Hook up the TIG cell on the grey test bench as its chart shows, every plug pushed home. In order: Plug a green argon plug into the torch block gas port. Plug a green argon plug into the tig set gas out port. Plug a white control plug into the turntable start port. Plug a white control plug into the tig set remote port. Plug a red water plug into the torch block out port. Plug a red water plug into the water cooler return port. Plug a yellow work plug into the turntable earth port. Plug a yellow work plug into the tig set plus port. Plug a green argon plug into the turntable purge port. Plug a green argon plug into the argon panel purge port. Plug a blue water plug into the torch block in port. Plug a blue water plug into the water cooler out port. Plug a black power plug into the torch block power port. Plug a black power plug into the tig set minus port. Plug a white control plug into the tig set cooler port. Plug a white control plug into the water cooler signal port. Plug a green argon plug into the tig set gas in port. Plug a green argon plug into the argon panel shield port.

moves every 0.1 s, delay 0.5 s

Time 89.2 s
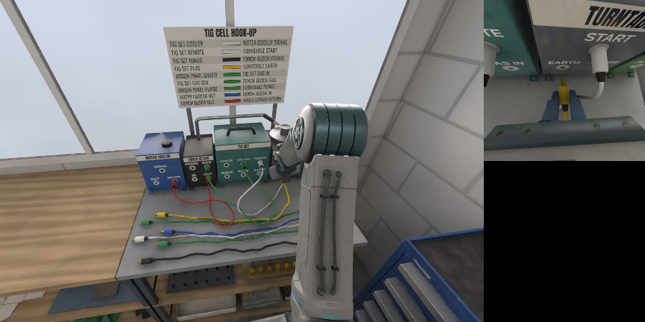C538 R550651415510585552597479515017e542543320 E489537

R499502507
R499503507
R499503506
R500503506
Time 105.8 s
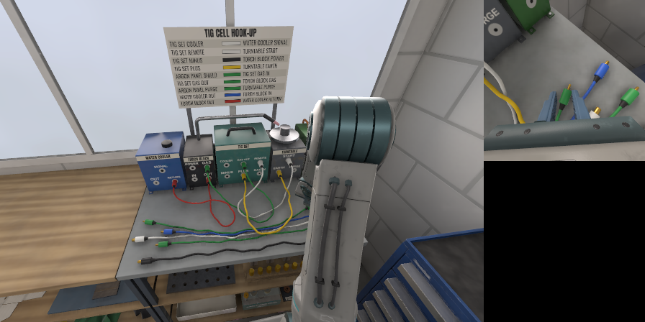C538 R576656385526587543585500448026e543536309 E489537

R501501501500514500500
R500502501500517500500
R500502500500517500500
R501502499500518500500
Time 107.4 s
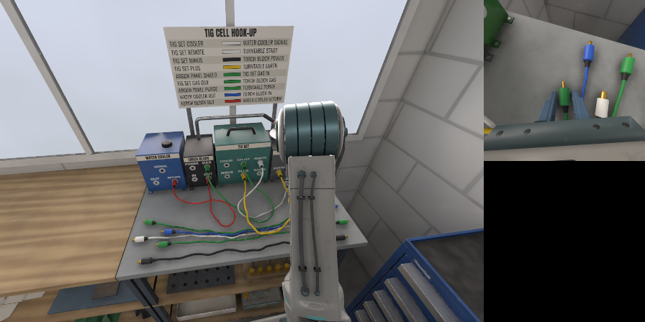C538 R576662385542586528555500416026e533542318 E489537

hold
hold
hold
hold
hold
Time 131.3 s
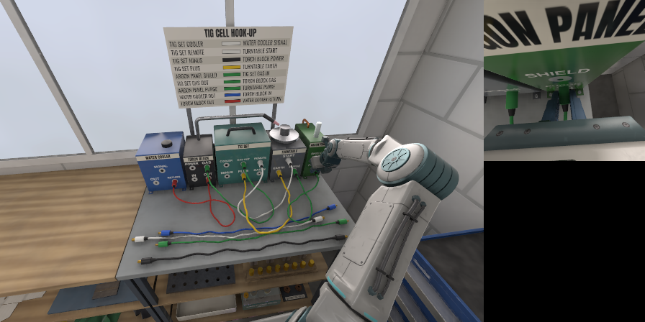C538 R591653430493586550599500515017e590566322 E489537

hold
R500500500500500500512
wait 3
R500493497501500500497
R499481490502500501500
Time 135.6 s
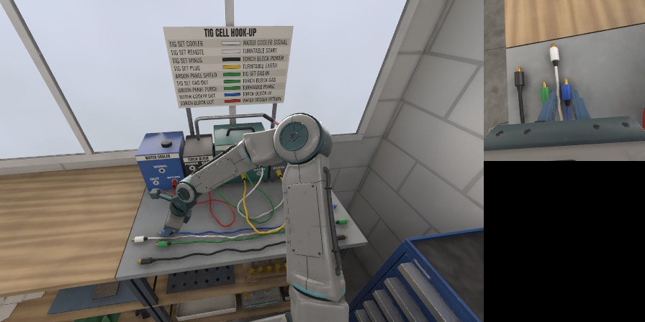C538 R439657351450587497494500600026e537555334 E489537

R493505503
R494504502
hold
R500500500500501500500
hold
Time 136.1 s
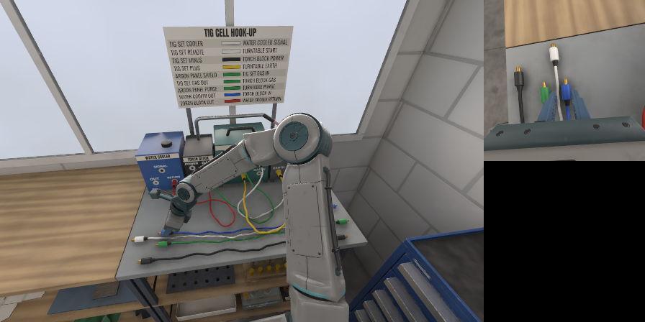C538 R439657351450587497494500600026e536555334 E489537

R500500500
hold
hold
hold
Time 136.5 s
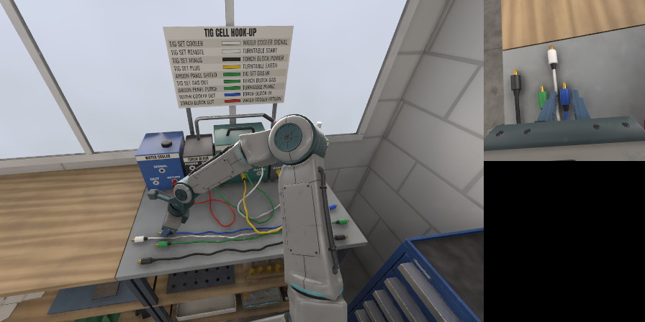C538 R437658351450587497494500600026e534556334 E489537

R502499501
hold
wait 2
R500501500
R499503499
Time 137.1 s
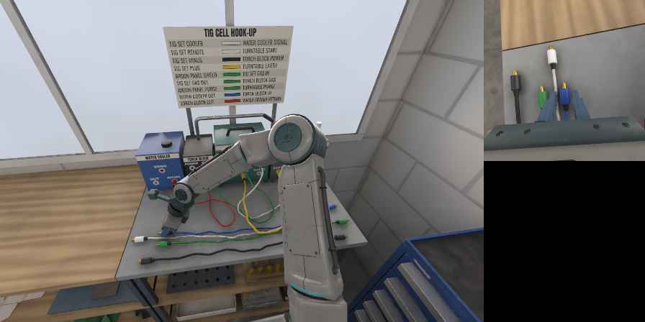C538 R437658351450587498495500600026e534556334 E489537

R498505499499500500500
R499505499
R500505500
R500505500
R500505500
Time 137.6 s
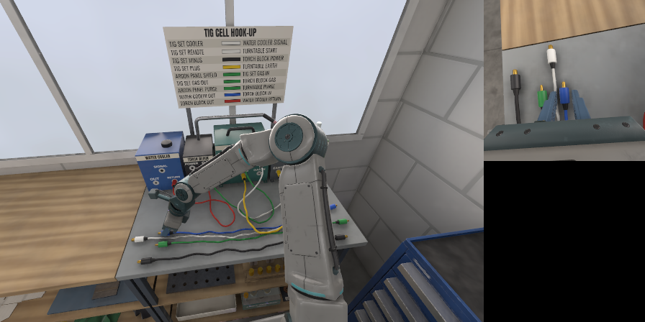C538 R437659352450587498495500600026e534556334 E489537

R500503500
hold
hold
R500500503
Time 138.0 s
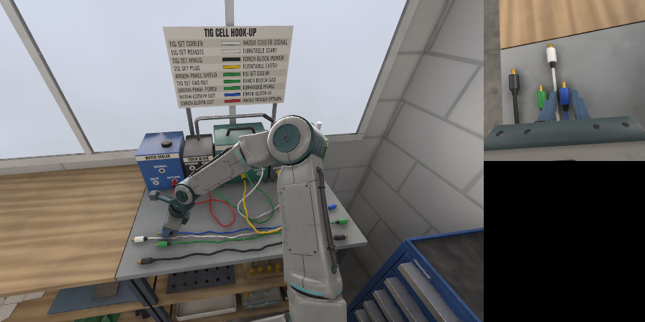C538 R437661351450587497495501600026e533557336 E489537

R500500506
R500501509
R500501510
R501500509
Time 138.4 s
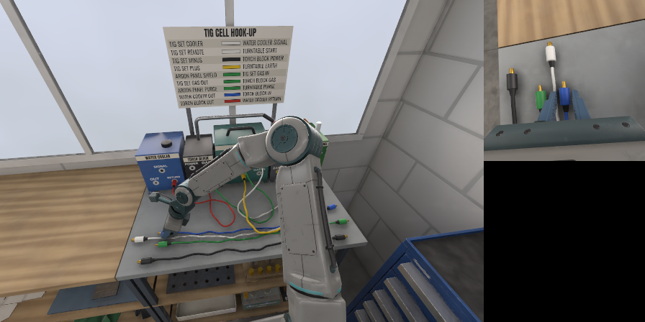C538 R437662351450587497495501600026e533557336 E489537

R501501507
R500503502
R500505498
R500506498
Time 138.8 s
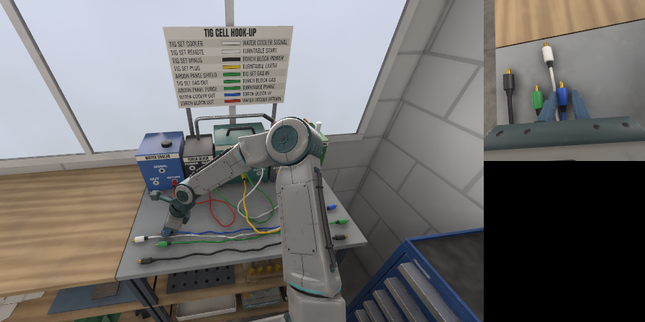C538 R437662355450587497495501600026e534559337 E489537

R500506498500500499474
hold
R499506499
hold
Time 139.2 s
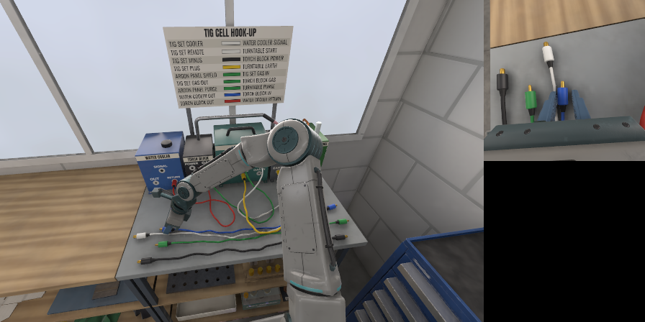C538 R437662356450586497495501600026e534560338 E489537

hold
hold
R499504501
R499502502
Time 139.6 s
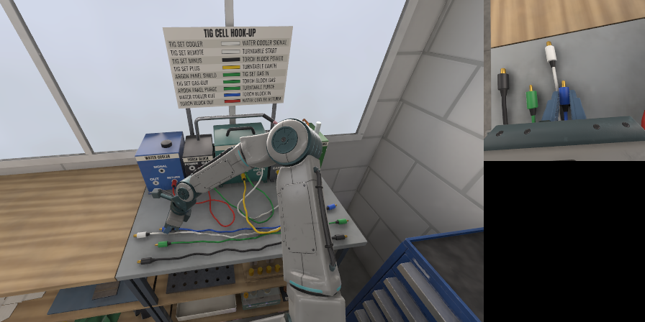C538 R437662356450587497495501600017e534560338 E489537

R499501505
R499501508
R500503509
R500505508
R501506505
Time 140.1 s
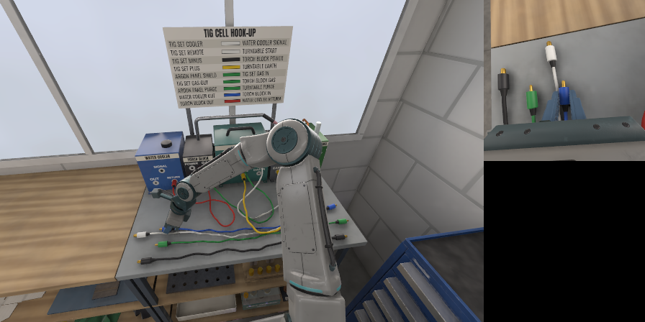C538 R437662356450587496495501600017e534560338 E489537

R501506503501500500510
R501506503501500500507
hold
hold
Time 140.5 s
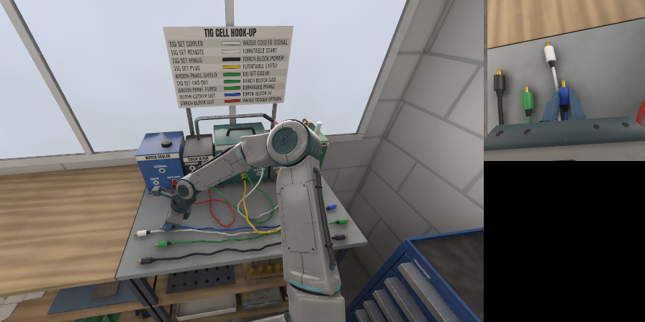C538 R436662359450587496494501600017e534562340 E489537

R501507501
R500509501
R500511501
R500511501
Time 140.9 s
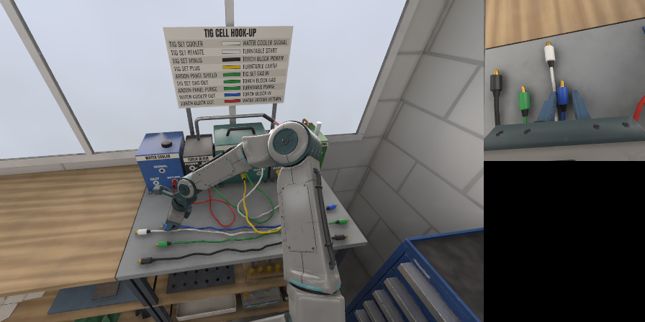C538 R436662359449586496494501600024e535562340 E489537

R500511501501500499476
hold
R500512502
hold
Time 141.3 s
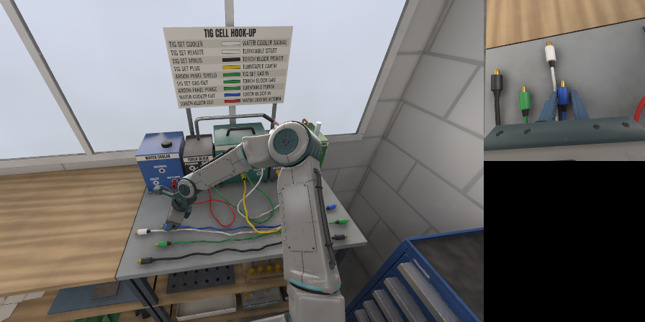C538 R436662359449586496494501600024e534563341 E489537

hold
hold
hold
R504497503
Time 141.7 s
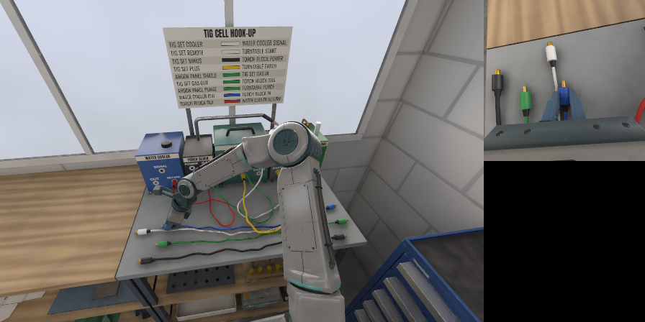C538 R436662359449586496494501600017e534563341 E489537

R508483505501502498500e510489491
R509471507501508499500e509479483
R510468508500515500500
R509473511500521500500
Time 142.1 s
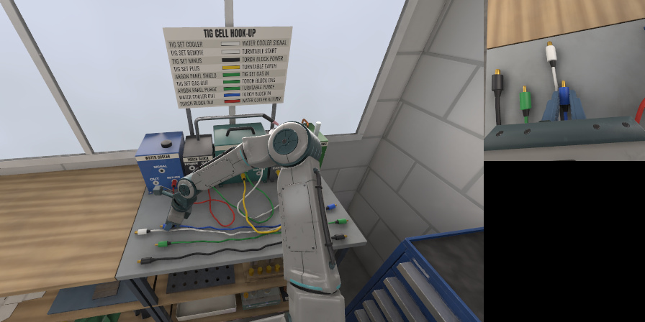C538 R436662359449586496494501600017e534563341 E489537

R509480515500525499500
R509484517500526499500
R510486520500526500500
R511488522500527500500
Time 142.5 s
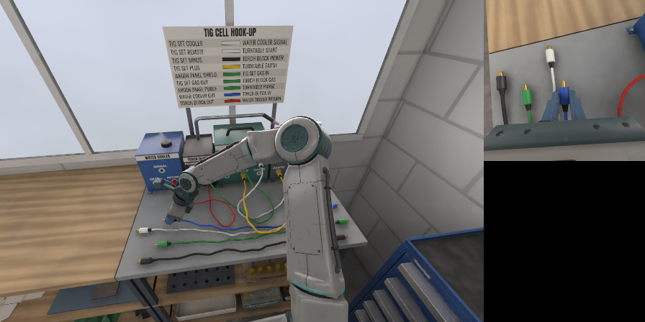C538 R440651362450587504510500600017e538555334 E489537

R512490523500527499500
R512492523501527499500
R513494523501527499500
R513497523500527499500
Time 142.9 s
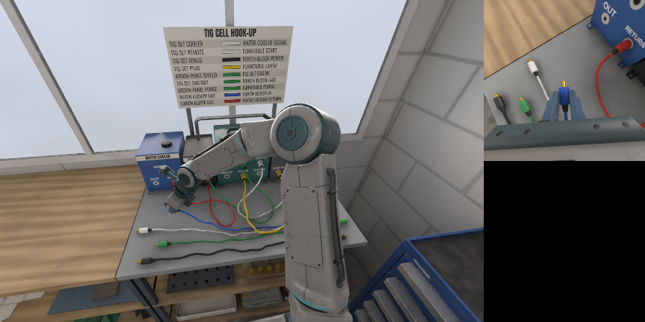C538 R444645369455587520542501591017e532543320 E489537

R512501523500527499500
R511505524501527500500
R509508523501527500500
R507514524500524499500e471514507
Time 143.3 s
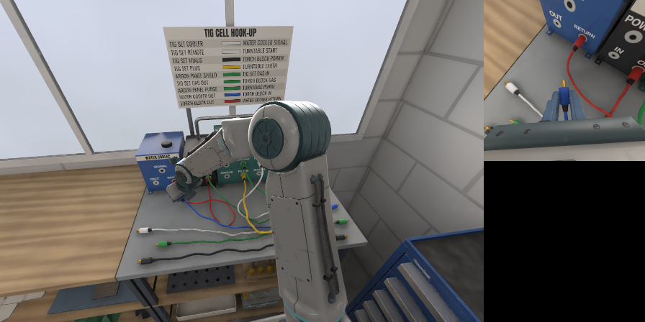C538 R449641380468587538577500564017e520538310 E489537

R504519525500519499500e474518513
R501522525500511499500e480520517
R499521522501505500500e487518518
R500513514e494511512
